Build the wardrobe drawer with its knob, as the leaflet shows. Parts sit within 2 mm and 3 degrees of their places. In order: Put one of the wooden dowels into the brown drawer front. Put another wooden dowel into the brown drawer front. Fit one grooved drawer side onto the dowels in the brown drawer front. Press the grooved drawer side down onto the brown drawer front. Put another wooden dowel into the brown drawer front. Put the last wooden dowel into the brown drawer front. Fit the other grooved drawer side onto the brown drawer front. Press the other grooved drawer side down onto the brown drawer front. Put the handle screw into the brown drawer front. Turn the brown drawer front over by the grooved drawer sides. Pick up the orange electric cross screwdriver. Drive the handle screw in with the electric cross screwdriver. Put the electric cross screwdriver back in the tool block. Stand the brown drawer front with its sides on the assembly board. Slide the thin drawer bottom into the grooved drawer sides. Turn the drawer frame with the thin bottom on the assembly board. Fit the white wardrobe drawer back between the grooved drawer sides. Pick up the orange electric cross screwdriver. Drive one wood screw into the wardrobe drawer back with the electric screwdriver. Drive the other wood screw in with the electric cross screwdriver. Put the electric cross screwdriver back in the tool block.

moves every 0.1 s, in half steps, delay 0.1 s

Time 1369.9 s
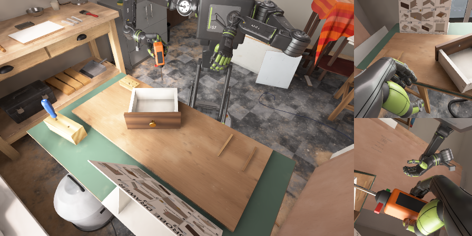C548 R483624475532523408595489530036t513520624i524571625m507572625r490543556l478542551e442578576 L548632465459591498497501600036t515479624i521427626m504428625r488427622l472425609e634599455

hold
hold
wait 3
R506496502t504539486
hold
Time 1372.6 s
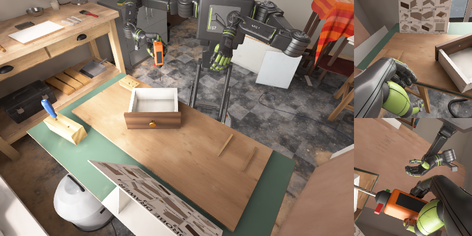C548 R482624475531523408595491529036t512521624i524571625m507572625r490543556l478542551e442594583 L548632465459591498497501600036t515479624i521427626m504428625r488427622l472425609e634599455

hold
R502496502
hold
Rt504539486
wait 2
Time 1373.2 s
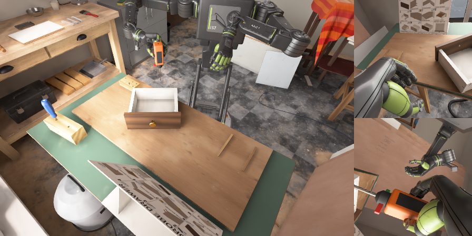C548 R482624475531523408595491530036t512521624i524571625m507572625r490543556l478542551e442594583 L548632465459591498497501600036t515479624i521427626m504428625r488427622l472425609e634599455

hold
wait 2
R504498502
hold
hold
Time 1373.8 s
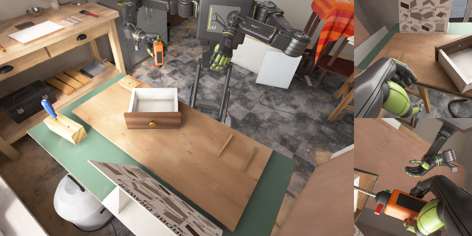C548 R482624475531523408595491530036t511521624i524571625m507572625r490543556l478542551e442594583 L548632465459591498497501600036t515479624i521427626m504428625r488427622l472425609e634599455

hold
R504496500
hold
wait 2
B501498500
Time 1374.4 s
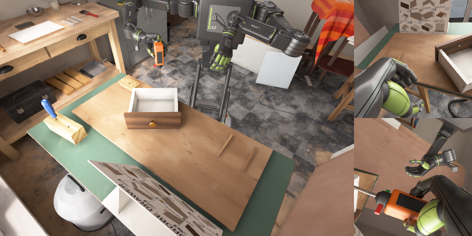C548 R483624475531524408595491530036t511521624i524571625m507572625r490543556l478542551e442594582 L548632465459591498497501600036t515479624i521427626m504428625r488427622l472425609e634599455

B503490500
B507479500
B510468499
B513458499
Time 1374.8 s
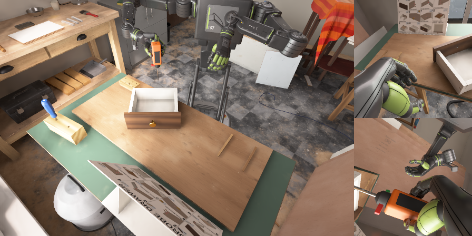C548 R478623474531524408595492530036t511521624i524571625m507572625r490543556l478542551e437594582 L543632464458591498497501600036t515479624i521427626m504428625r488427622l472425609e630599455

B516452499
B517448499
B517448499
B516451500
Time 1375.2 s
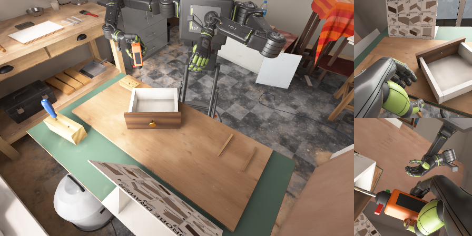C548 R453624472531524408595491529036t511521624i524571625m507572625r490543556l478542551e416594581 L518632462459591498497501600036t515479624i521427626m504428625r488427622l472425609e608599453

B514456499
B512462499
B509472499
B505483500
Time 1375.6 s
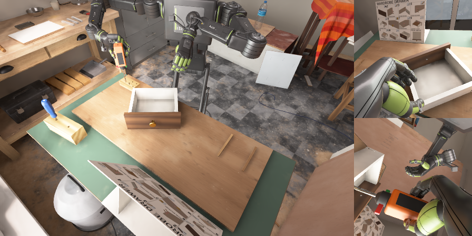C548 R433624471531523408595491529036t511521624i524571625m507572625r490543556l478542551e395594580 L499632461459591498498501600036t515479624i521427626m504428625r488427622l472425609e587599451

hold
hold
hold
hold
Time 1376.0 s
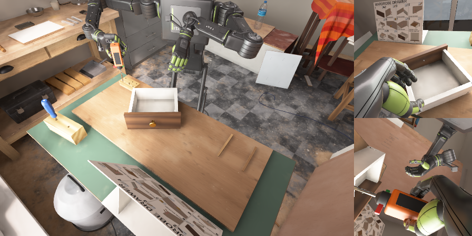C548 R432624471531524408595491529036t511521624i524571625m507572625r490543556l478542551e391594579 L497632461459591498498501600036t515479624i521427626m504428625r488427622l472425609e583599451

hold
R494500502
hold
hold
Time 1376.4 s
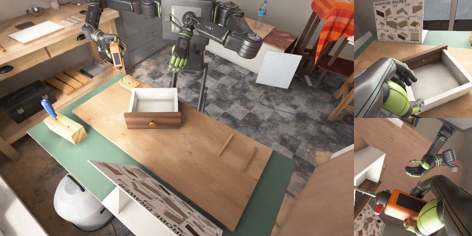C548 R430624471531523408595491529036t511521624i524571625m507572625r490543556l478542551e391594579 L496632461459591498498501600036t515479624i521427626m504428625r488427622l472425609e582599451

hold
hold
hold
hold
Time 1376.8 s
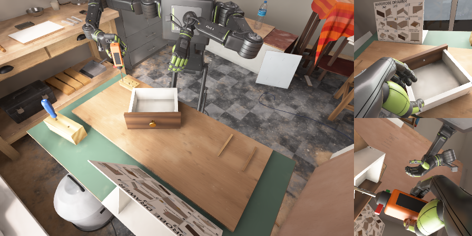C548 R431624471531524408595491529036t511521624i524571625m507572625r490543556l478542551e391594579 L497632461459591498498501600036t515479624i521427626m504428625r488427622l472425609e583599451

R504496502500498500500
R510496500500496500500
R514494500500494500500
R516494500500494500500
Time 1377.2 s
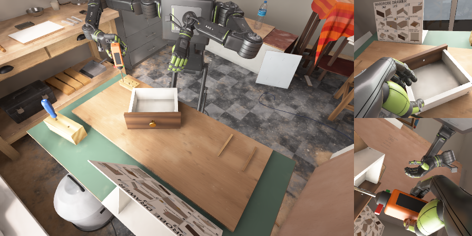C548 R432624471532524408595491531036t511521624i524571625m507572625r490543556l478542551e391594579 L496632461459591498498501600036t515479624i521427626m504428625r488427622l472425609e583599451

R518494500500492500500e496496486
R522494500500490500500e494496482 Le498496498
R524494498500490502500e494498480 Le498498498
R526496498500488500500
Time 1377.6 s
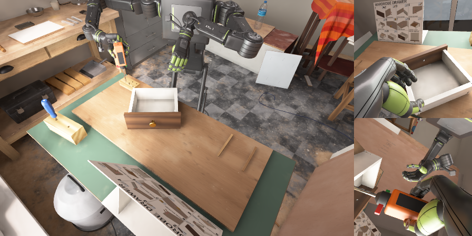C548 R436623471538524411592491537036t511521624i524571625m507572625r490543556l478542551e390593576 L496632461459591498498501600036t515479624i521427626m504428625r488427622l472425609e583599451

R528494500498486500500
R530494502500486500500
R532494502500486500500
R532494502500486500500
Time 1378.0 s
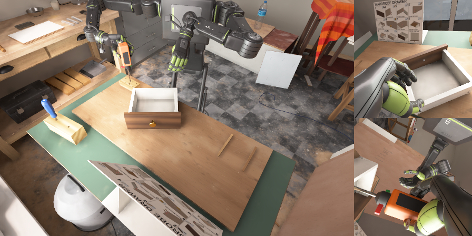C548 R442623471547524415588491546036t511521624i524571625m507572625r490543556l478542551e389595571 L496632461459591498498501600036t515479624i521427626m504428625r488427622l472425609e583599451

R530494502500486500500e496516478
R528494504500488500500e498516482
R526494506500488500500e498512484
R524494508500488500500e500508486
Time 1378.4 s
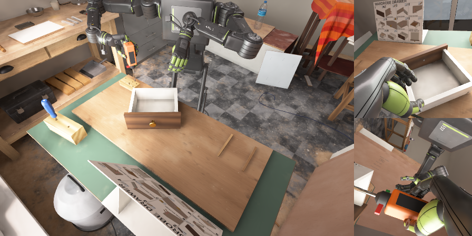C548 R448622471556523420583491555036t511521624i524571625m507572625r490543556l478542551e388598567 L497632461459591498498501600036t515479624i521427626m504428625r488427622l472425609e583599451

R520496508498490500500
R514496510500492500500
R508496510500496500500
R502496512500498500500e502498504
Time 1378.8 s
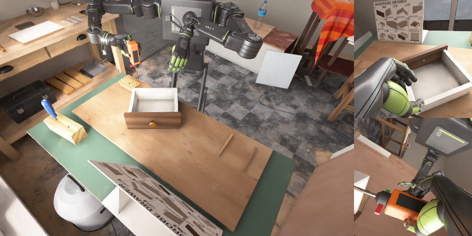C548 R452622473561523424579491561036t511521624i524571625m507572625r490543556l478542551e388599565 L496632461459591498498501600036t515479624i521427626m504428625r488427622l472425609e582599451

R496498514e502496510
R492500514e504492512
R490500514500502500500e502490514
R488500514500504500500e518606530
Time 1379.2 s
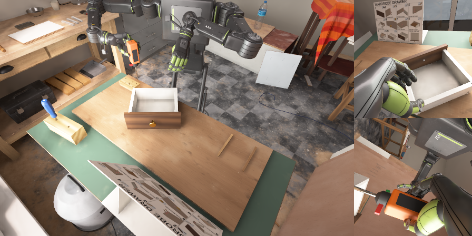C548 R450623476561523424579490561036t511521624i524571625m507572625r490543556l478542551e388597568 L496632461459591498498501600036t515479624i521427626m504428625r488427622l472425609e582599451

R486502514500504500500e504492518
R484500516498506502500e518590536
R482500518498506502500e508528532
R480494518498506498500
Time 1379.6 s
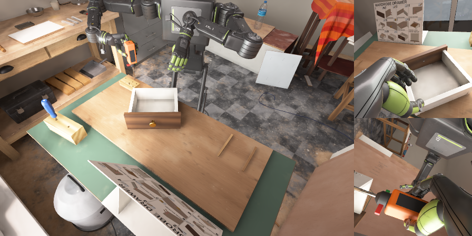C548 R446626478558525423581491558036t511521624i524571625m507572625r490543556l478542551e389597571 L496632461459591498498501600036t515479624i521427626m504428625r488427622l472425609e582599451

R476498522498508498500e509526540
R472514526498510496500e509520540
R474508524498510496500
R480504520500506500500e544670531
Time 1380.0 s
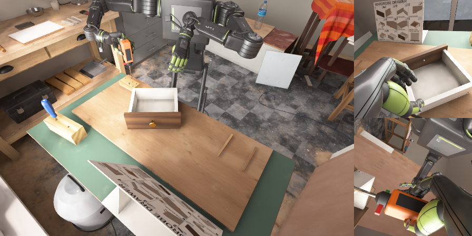C548 R440625482553523419584491553036t511521624i524570625m507572625r490543556l478542551e391600580 L496632461459591498498501600036t515479624i521427626m504428625r488427622l472425609e583599451

R484500514500504500500e534644524
R492496508500504498500e530620512
R498498504e520576502
R500500502
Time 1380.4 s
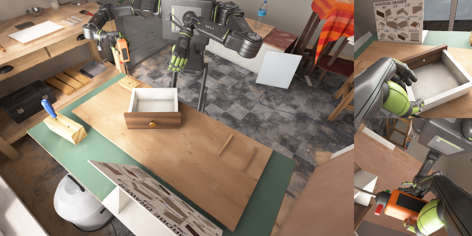C548 R436626484551523417586491550036t511521624i524570625m507572625r490543556l478542551e395614584 L496632461459591498498501600036t515479624i521427626m504428625r488427622l472425609e583599451

R500496504
R500494504
hold
hold
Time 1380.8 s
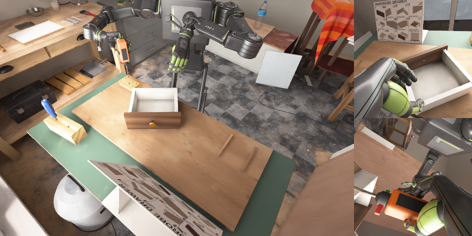C548 R436626485551523417586491550036t511521624i524570625m507572625r490543556l478542551e396619584 L497632461459591498498501600036t515479624i521427626m504428625r488427622l472425609e583599451

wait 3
R502496500t506539486m499482494
hold
R502496502
hold
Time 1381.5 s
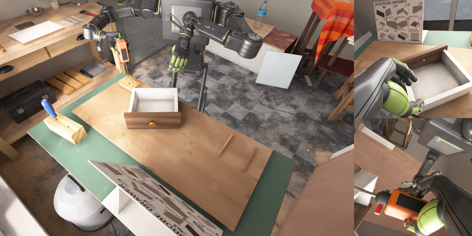C548 R435626484551523417586491550036t511521624i524571625m507572625r490543556l478542551e396618584 L496632461459591498498501600036t515479624i521427626m504428625r488427622l472425609e583599451

hold
R502500502
R502504502e498492502
R502508502498502500500e498488504
R500512502e498488504
